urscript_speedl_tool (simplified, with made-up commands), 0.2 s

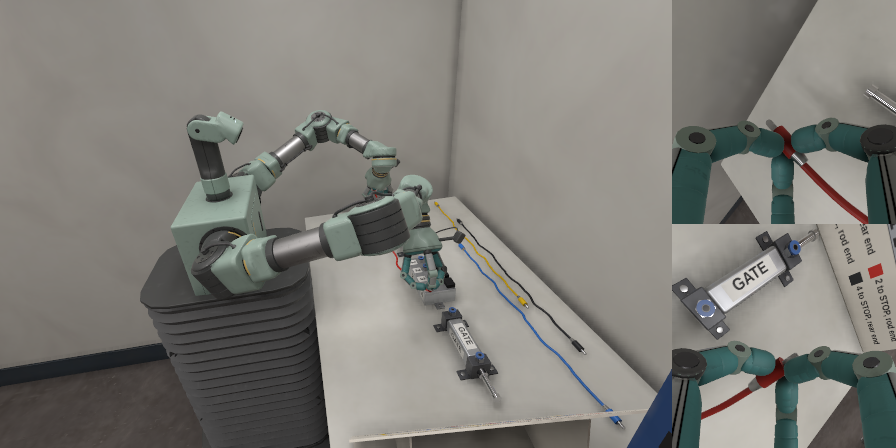R 171 573 654, 6 81 -58, -82 -29 -49, 10, tips 0 -16 133, 8 5 130, -10 8 131. L 96 573 1238, -10 78 61, 92 31 -24, 10, tips 0 15 133, 8 -4 131, -12 -8 133. Base. Camera 718, -5 49 87, 100 9 0

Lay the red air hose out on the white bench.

right: speedl(in_tool([-0.084, 0.167, 0.138, -0.16, 0.00, 0.18]), a=5)
right: rq_move(255)
right: set_thumb([0.000, 0.000, 0.000])
right: set_index([0.000, 0.000, 0.000])
right: set_middle([0.000, 0.000, 0.000])
left: speedl(in_tool([-0.191, -0.122, 0.050, 0.08, -0.06, -0.14]), a=5)
left: rq_move(255)
left: set_thumb([0.000, 0.000, 0.000])
left: set_index([0.002, -0.001, 0.005])
left: set_middle([0.003, 0.005, -0.005])
set_base([0.000, 0.000, 0.00])
